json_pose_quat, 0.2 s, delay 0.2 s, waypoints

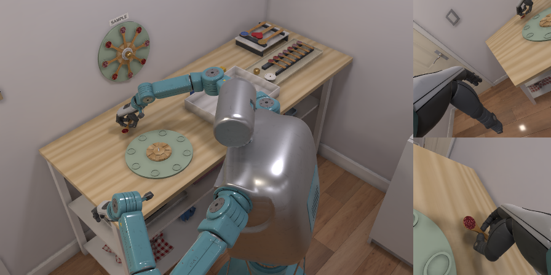R 717 -267 826, 0 0 -100, 100 9 0, 0, tips 18 35 106, 19 56 107, 6 44 66. L 457 305 972, 0 0 -100, -97 26 0, 96, tips 15 12 123, 21 -106 124, 4 -106 125. Base. Camera -111 979 2120, 25 -68 -68, -94 -33 -2
{"right": {"position": [0.717, -0.267, 0.826], "rotation": [0.001, -0.676, -0.737, 0.003], "gripper": 0.000, "thumb": [0.018, 0.035, 0.106], "index": [0.019, 0.056, 0.107], "middle": [0.006, 0.044, 0.066]}, "left": {"position": [0.457, 0.305, 0.972], "rotation": [0.002, 0.610, -0.793, 0.000], "gripper": 0.096, "thumb": [0.015, 0.012, 0.123], "index": [0.021, -0.106, 0.124], "middle": [0.004, -0.106, 0.125]}, "base": [0.000, 0.000, 0.000]}

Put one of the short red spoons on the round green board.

{"right": {"position": [0.717, -0.267, 0.854], "rotation": [0.000, -0.680, -0.734, 0.001], "thumb": [0.018, 0.037, 0.105], "index": [0.019, 0.053, 0.106]}, "left": {"position": [0.456, 0.305, 0.972], "rotation": [0.000, 0.610, -0.793, 0.000]}}
